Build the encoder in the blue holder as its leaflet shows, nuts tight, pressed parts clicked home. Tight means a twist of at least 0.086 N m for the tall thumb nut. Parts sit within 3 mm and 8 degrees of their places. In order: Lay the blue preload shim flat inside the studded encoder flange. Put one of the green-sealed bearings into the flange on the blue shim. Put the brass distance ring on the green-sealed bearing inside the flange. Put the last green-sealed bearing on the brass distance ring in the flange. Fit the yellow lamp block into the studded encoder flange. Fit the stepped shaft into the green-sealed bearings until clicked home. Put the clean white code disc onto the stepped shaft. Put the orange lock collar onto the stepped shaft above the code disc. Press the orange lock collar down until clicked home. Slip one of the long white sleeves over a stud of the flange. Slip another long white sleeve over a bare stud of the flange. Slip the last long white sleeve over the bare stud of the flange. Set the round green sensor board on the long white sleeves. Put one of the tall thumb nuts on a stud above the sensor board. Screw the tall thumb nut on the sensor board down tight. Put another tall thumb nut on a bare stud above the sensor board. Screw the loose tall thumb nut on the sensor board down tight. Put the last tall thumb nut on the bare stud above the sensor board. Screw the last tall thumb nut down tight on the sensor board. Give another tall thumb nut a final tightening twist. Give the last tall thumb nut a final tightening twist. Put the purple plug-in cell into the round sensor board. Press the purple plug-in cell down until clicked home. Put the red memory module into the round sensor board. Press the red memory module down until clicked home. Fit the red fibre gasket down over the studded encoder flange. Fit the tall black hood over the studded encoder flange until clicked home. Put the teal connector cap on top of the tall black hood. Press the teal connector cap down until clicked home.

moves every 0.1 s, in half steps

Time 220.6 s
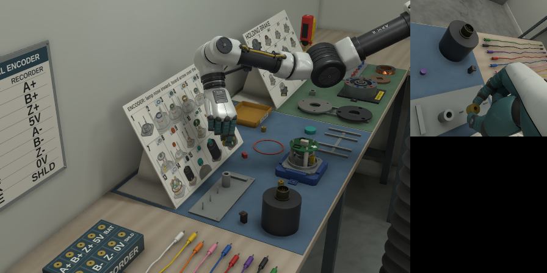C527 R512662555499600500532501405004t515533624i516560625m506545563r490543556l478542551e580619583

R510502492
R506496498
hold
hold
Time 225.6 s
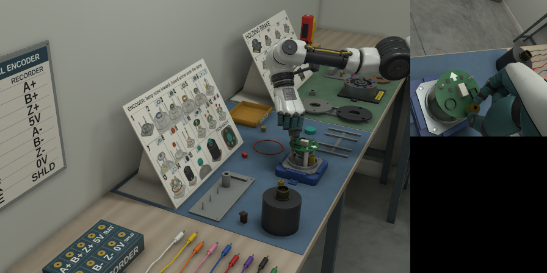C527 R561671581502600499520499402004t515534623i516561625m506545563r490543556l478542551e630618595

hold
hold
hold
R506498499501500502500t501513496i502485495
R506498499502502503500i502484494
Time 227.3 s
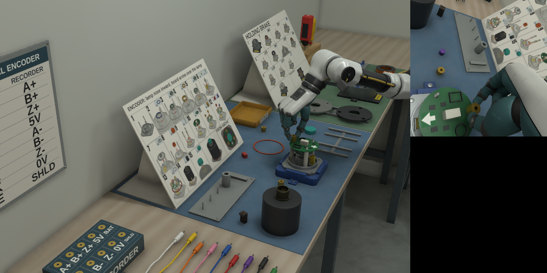C527 R562671581501600500406500467003t514534624i516560625m506545563r490543556l478542551e658643606

R503498498502612499500
R503498498502616499500
R503500498503620501500
R502498496503624501500
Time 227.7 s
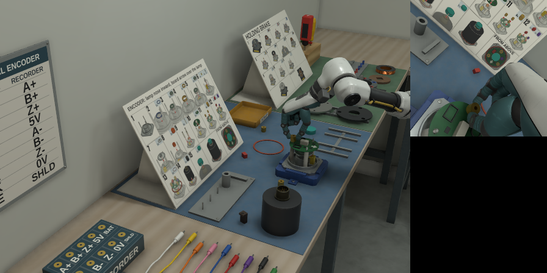C527 R562671581500600499412501547003t515534624i516560625m506545563r490543556l478542551e659648586

R502498496502622499500
R502498496503608498500
R502498496504586500500
R503496498503550501500
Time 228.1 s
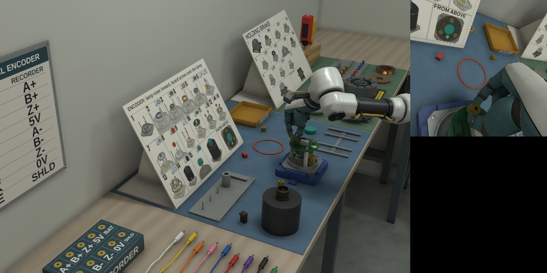C527 R562671581500600500459500591003t514534624i516560625m506545563r490543556l478542551e650640571

hold
hold
hold
R501496497500498500500t501507498i501493498
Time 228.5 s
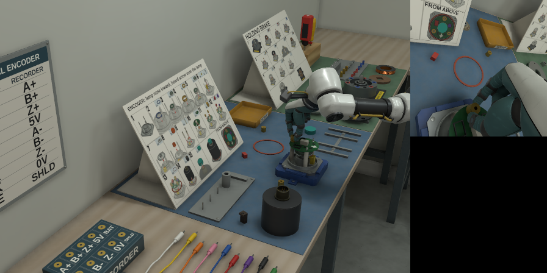C527 R562671581500600500466500594004t515534624i516560625m506545563r490543556l478542551e649639569

R501494497500490500500t499500500i500501500
R501492497500462500500t500498500i500502500
R503490498500432500500t500497500i500502500
R504492500500408500500
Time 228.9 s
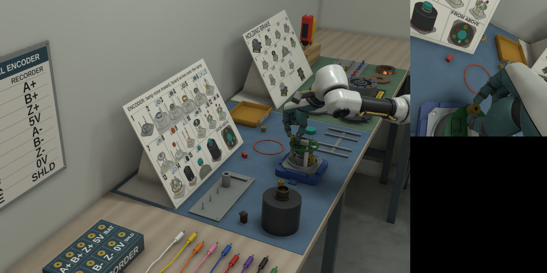C527 R562670580501600500437500577008t514531624i515563625m506545563r490543556l478542551e653643573

R504494502500396500500t500499500
R503496501498390501500
R502496499498390501500m500500501r500499501l500500501
R502496499498390501500t501499500m500499505r500498504l501498502
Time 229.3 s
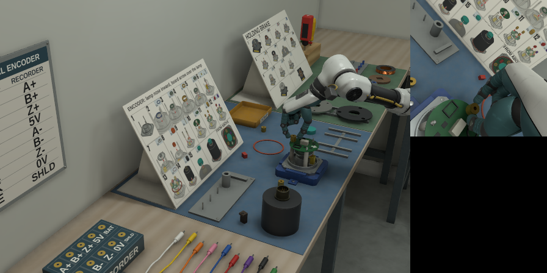C527 R562670581500600500401500511008t514531624i515563625m506545563r490543556l478542551e660648590

R502496499497388499500l501498502
R502496499497390499500i500501500m500499505r500499504l500500503
R502496499497392499500m500501503r500499504l500500503
R502496499498398501500t500499501m500501504r500499504l500500503
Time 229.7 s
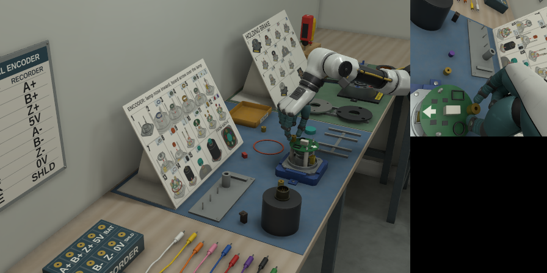C527 R562670581501600501422501437010t515530624i516564625m506544569r490540562l478541555e657641608

R499494498498400501500r500500504
R499496498497398499500r500500502l500500502
R500496500499398498500m500500502r500500502
R502498499499404498500
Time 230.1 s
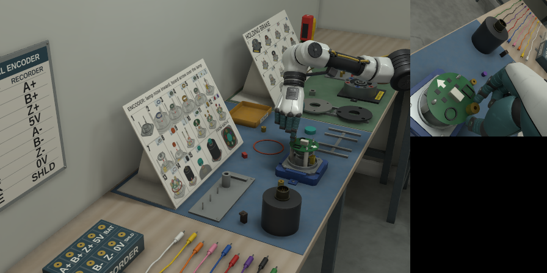C527 R561671581501600500482501402011t515529625i516565625m507544572r490540565l478541557e643630606

R502502496498418501500m500500502l500500501
R503500498498436501500r500500501
R506498499500464500500m500499501
Rm500499501l501499502
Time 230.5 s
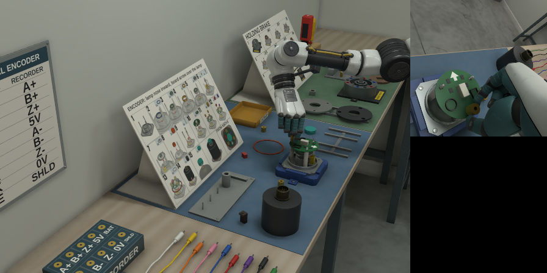C527 R561671580501600499520499402010t515529625i516565625m507544574r490540566l478540558e631619596

hold
Rl501499501
Rt501505500i500497500
Rt500506500i500496500
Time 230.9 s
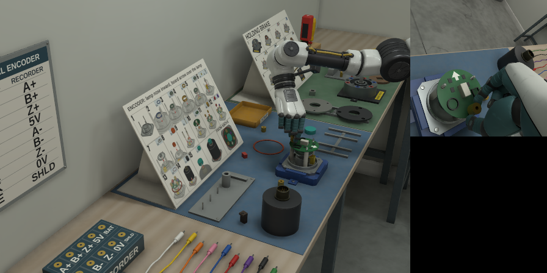C527 R561671581501600500520500402007t515531625i516563625m507543574r490540566l479539560e631619595

R503496498501502502500t500506500i500495500
R503494498501504502500t500502499i500498499
R504496500500506500500t501509497i501493498m500500499r500500499l500500499
R504496500500518500500t501515495i502487496m500500497r500500497l500500497
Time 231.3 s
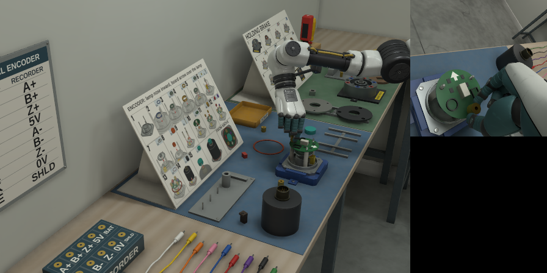C527 R561671581501600500516500401004t515533624i516561625m507543574r490540566l479539559e632620596

R504496500500532500500t502518494i503484495
R504496500501556502500m500500497r500500497l501500497
R504496500500576500500t503518494i502484494m500500497r500500497l501501498
R504496500500592500500i502484494m500500497r500500497l501501498
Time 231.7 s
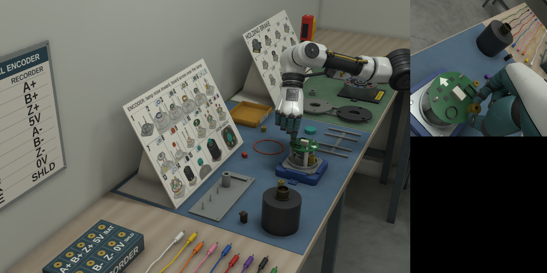C527 R562671581501600500473501404003t513534624i516560625m507544570r490540562l479540555e642630605

R504496500500598500500m500500497r500500497l500500498
R503496498501602502500
R503496498501600502500t505517494m500500497r500501497l500500498
R503496498500602500500
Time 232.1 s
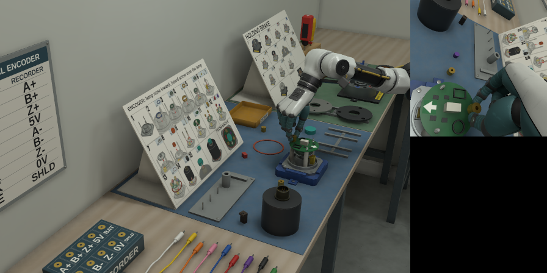C527 R562671581501600500416500445002t513535624i516561625m507544566r490540559l479540553e656640609

R502496499500606500500m500500497r500501498l500501498
R502496499501610502500
R503496498503616501500t505517494m500501498r499501499
R503496498502620499500
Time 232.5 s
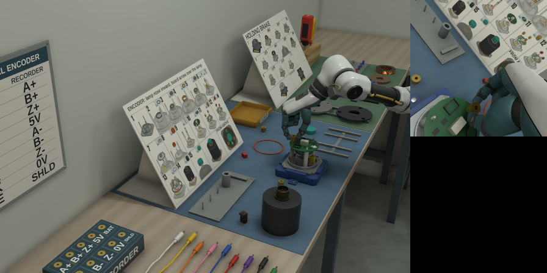C527 R562671581500600499402500522003t515535624i516561625m507544564r490541557l478541552e661648593

R502496499503622498500m500501499r500501499l500501499
R501496497503622498500
R502496496503612498500
R502496496503596498500r499501499
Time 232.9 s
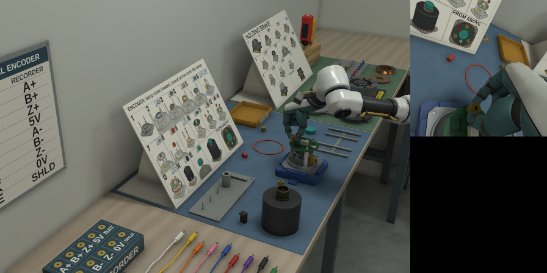C527 R562672581500600499449500586003t515534624i517560625m507545563r490542556l478542551e654644574

R503494498502562499500
R502494499502526499500
hold
hold
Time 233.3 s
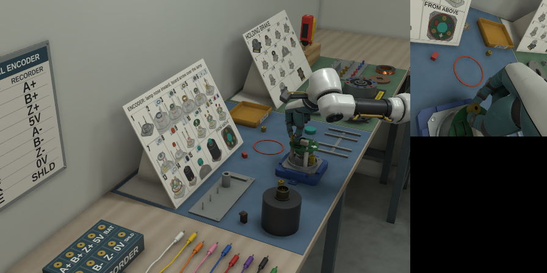C527 R562671581500600500467500594004t515534624i516560625m507545563r489543556l478542551e649639570

R502494499500496500500t504515495i501487495
R502492499500488500500t501506498i500494498
R502490499500462500500t500499500i500501500
R503488498500434500500t500497500i501503500
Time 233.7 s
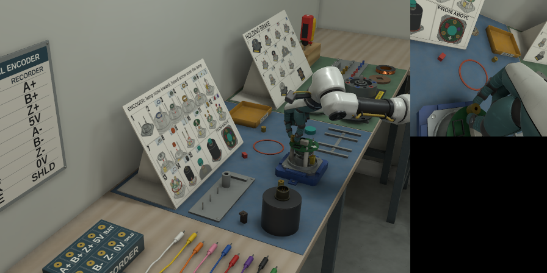C527 R562671580500600500450500586006t515532625i516562625m507545563r489543556l478542551e651641571

R504488500500410500500t500497500i501504500
R504492500500396500500
R503496501500390500500t500498500i499501500m500499502r500499502l500499501
R502498499500388500500m500499506r500499504l500498504
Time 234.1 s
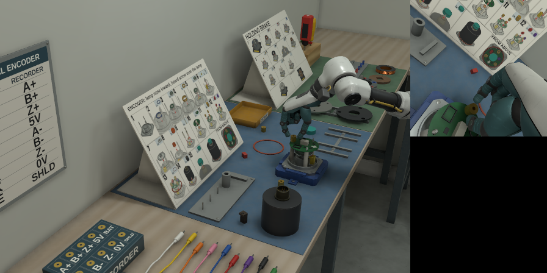C527 R562670581500600500405500530010t514530624i516565625m507544564r490542557l478541551e659647585

R502498499500390500500i499500500m500498507l501497504
R501498497497390499500m500498504r500499506l501499505
R501498497497390499500m499500505r500500504
R502498499497392499500m499501504r500500503l500500503
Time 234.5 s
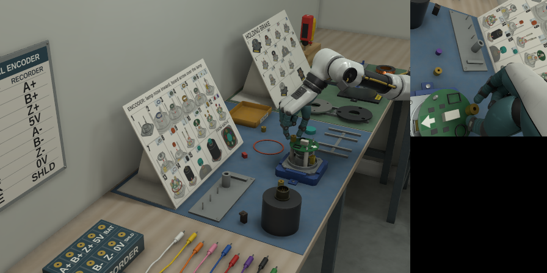C527 R562670581500600501407501462009t514529624i515565625m507542570r490541563l478539557e659644605

R502496499497396499500r500500502
R502496499497400499500m500501502r500500502l500500502
R502498499499400498500
R502498499499398498500r500500501l501500501
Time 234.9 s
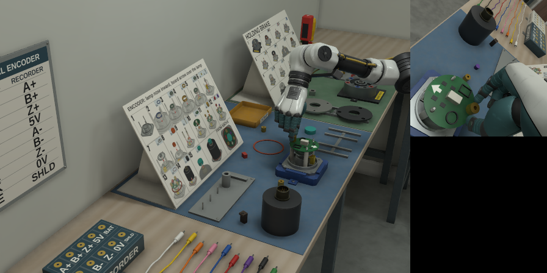C527 R561670581500600501465501406010t514529624i515565625m506544574r490541565l478539559e648634609

R501498497497404499500r500499501
R502500496498416501500
R503502498500436500500
R505498497500466500500
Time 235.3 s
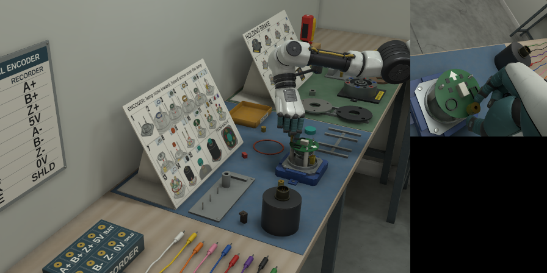C527 R561671581500600500515500401010t514529624i515565625m506544574r490540566l479539559e633621597

R506496499500488500500
hold
hold
R502496499501502502500t501504500i500497500
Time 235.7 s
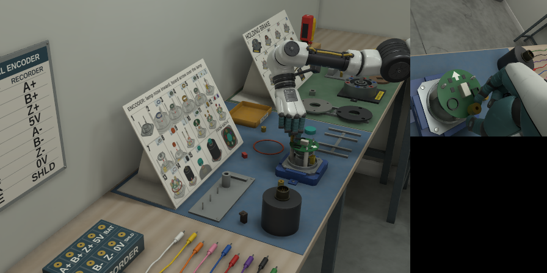C527 R562671581500600500520500402010t515529624i515565625m506544574r490540566l479539559e631619596

R502496499501504502500t501505500i500496500
R503496498t500505500i500496500
R504496500500506500500t500504500i500495500
R504496500500520500500t501505498i501495498
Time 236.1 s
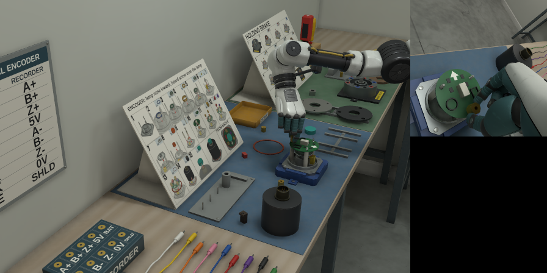C527 R561671581500600500516500401005t515533625i515562626m506544574r490540566l479539559e632621596

R504496500500536500500t502512496i502489496m500500497r500500497l500500498
R504496500500560500500t502517494i503484494l501500497
R504496500500580500500m500500497r500500497
R504496500500594500500m500500497r500500497l501501497
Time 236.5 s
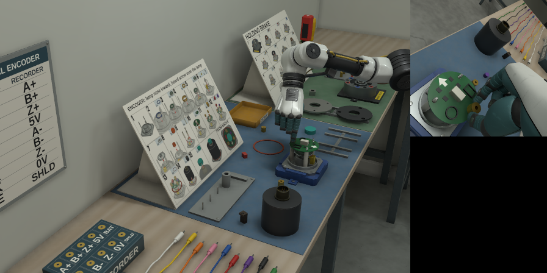C527 R561671581501600500470501405003t514535624i516561625m506544571r490540563l479539557e643630606

R504496500501600502500i502484494m500500497
R503496498501602502500m500500497r500500497l500500498
R503496498501604502500m500500497r500501497l500500498
R503496498500608500500
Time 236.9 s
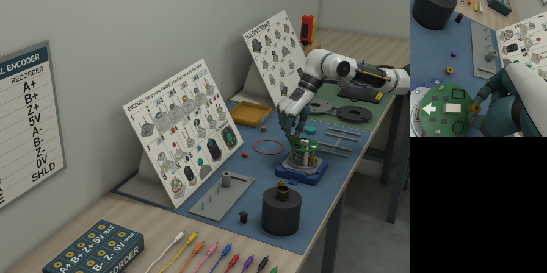C527 R562671581501600500419501441003t514535624i516561625m506544568r490540560l479540554e656641609

R503496498501610502500t503515495m500500497r500501497l500501498
R502496499501612502500
R502496499503616501500m500500497r500501498l500501498
R503496498502620499500
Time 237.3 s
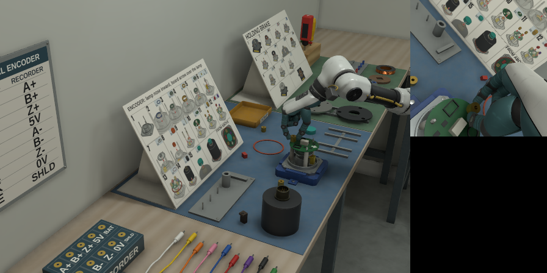C527 R562671581500600499404500528003t515535624i516561625m506544564r490542557l478541551e661648591

R502496496502622499500
R502494496503620498500m500501499r500502499l500501500
R502494496504608500500
R501494497504586500500
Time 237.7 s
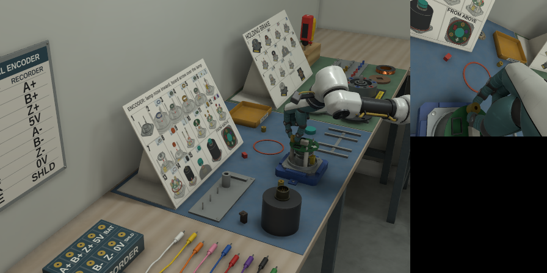C527 R562672581500600499447501585004t515534624i516560625m507545563r490543556l478542551e653643573

R502494499502550499500
hold
hold
Ri502486495
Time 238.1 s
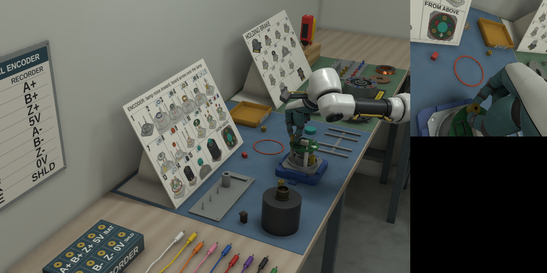C527 R562671581500600500466500594004t515534624i516560625m507545563r490544556l478542551e649639570

R502492499502498499500t501508498i501493498
R502492499500490500500t499500500i500501500
R502490499500462500500t500498500i500502500
R504488500500432500500t500497500i500503500
